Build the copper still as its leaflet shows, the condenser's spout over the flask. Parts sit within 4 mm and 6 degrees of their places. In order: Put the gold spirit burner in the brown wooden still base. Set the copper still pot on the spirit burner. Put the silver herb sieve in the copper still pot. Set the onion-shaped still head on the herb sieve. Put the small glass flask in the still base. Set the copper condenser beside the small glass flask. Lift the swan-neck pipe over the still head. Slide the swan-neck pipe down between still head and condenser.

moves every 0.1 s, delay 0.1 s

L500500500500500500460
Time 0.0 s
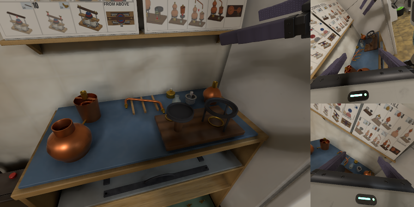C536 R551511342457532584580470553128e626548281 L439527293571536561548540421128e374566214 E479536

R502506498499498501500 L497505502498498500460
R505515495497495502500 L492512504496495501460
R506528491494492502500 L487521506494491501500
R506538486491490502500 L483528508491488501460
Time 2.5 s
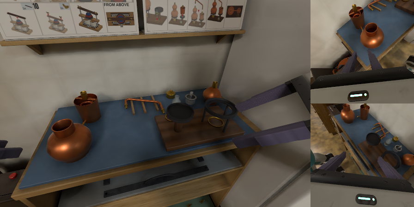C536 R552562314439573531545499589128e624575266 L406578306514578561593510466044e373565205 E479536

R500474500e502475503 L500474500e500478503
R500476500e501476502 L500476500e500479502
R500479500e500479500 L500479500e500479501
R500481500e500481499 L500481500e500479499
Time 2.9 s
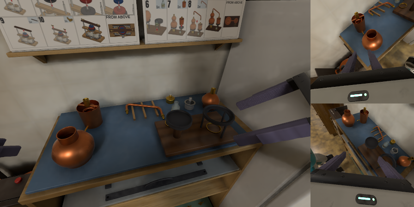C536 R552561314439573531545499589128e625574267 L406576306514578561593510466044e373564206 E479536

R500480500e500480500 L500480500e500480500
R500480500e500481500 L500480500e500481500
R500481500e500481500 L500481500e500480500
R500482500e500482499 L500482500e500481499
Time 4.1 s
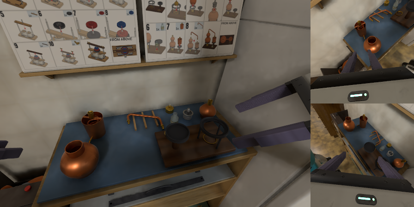C536 R552563314439573531545499589128e624576266 L406578306514578561593510466044e373565205 E479536

B502500488
B503500477
L501500501 B504500466
R501500500 B506500455
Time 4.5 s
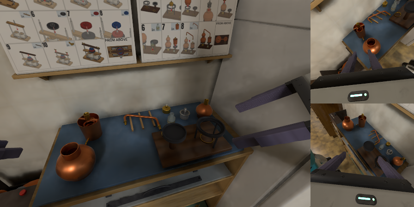C536 R552563314439573531545499589128e624576266 L406578306514578561593510466044e373565205 E479536

B507500446
L500500501 B508499439
L501500501 B509499433
R501500500 B509499428
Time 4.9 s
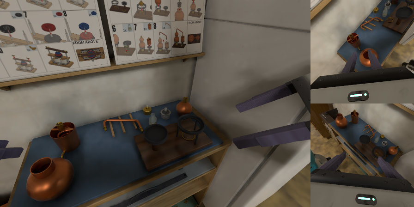C536 R552563314439573531545499589128e624576265 L406578306514578561593510466044e373565206 E479536

B509500424
B510500423
B510499423
R500500500 B510499425
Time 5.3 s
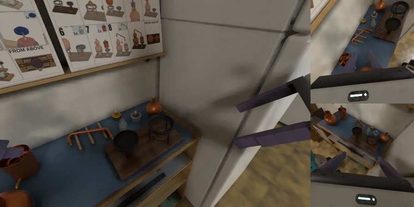C536 R552563314439573531545499589128e624576266 L407578307514578561593510466044e373565206 E479536

B509499428
B508500433
B508500439
B507500447
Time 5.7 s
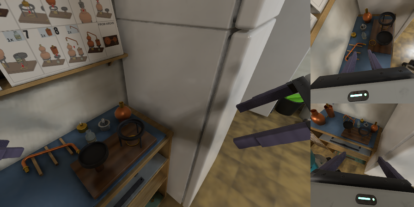C536 R553563314439573531545499589128e624576265 L407578307514578561593510466044e373565206 E479536

B506499456
R499500500 B504499466
L499500499 B503500477
B501500488
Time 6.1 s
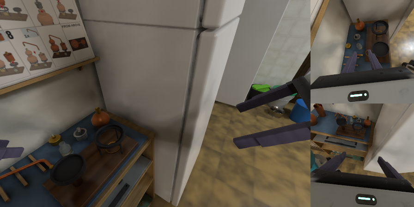C536 R552563314439573531545499589128e624576265 L407578306514578561593510466044e373565206 E479536

R499500500 L498500498
L500499499
R500500500
hold
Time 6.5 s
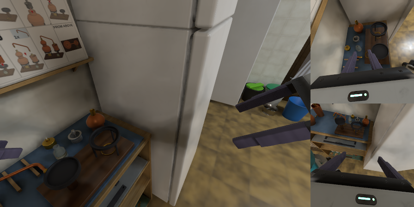C536 R552563314439573531545499589128e624576266 L406578306514578561593510466044e373565205 E479536

hold
hold
E508499
E529495
E561490
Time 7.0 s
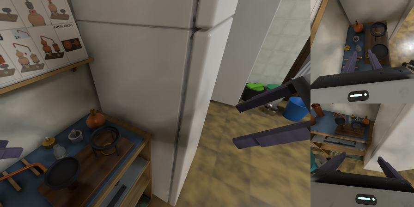C536 R553563314439573532546499589128e624576265 L407578307514578561593510465044e373565206 E480536

E594484
E621480
E636478
E636478
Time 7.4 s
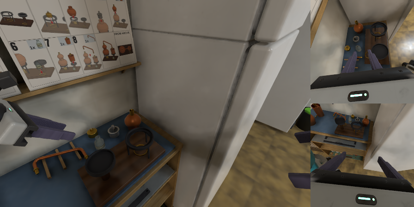C533 R579564291454573550573499568128e630577220 L439579333534578553576510436044e373566250 E500532

E623480
E597484
E561490
hold
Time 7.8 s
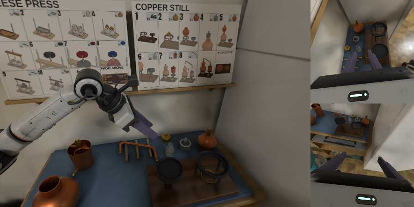C528 R601566240487573567598499520128e607579153 L504582349557578527531510406044e404568313 E531527

hold
hold
hold
hold
